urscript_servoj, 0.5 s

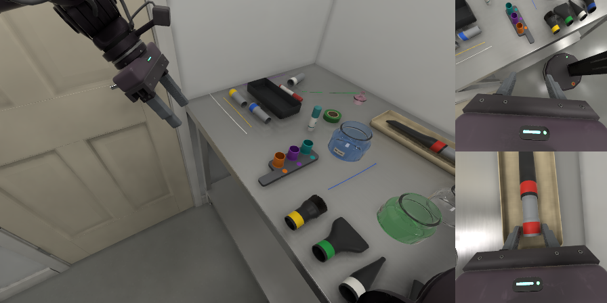R joints 145 74 130 41 44 49 117, 347 -808 886, 52 3 -86, 30 -94 15, 45. L joints 124 23 -104 81 -69 52 54, 504 -7 1105, -15 -47 -87, -96 29 0, 62. Torso joints 653. Base. Camera 132 -22 1364, 66 -16 -73, -24 -97 0
servoj([2.5389, 1.2832, 2.2612, 0.7226, 0.7630, 0.8497, 2.0435]) # right
rq_move(150) # right
servoj([2.1625, 0.4045, -1.8095, 1.4137, -1.1988, 0.9061, 0.9448]) # left
rq_move(110) # left
set_torso([0.653])
set_base([0.000, 0.000, 0.0000])

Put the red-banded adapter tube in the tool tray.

servoj([2.6839, 1.2238, 2.0560, 0.7683, 0.8711, 0.8350, 2.1225]) # right
servoj([2.1624, 0.4055, -1.8094, 1.4144, -1.1987, 0.9060, 0.9445]) # left
set_base([0.000, 0.000, 0.0001])
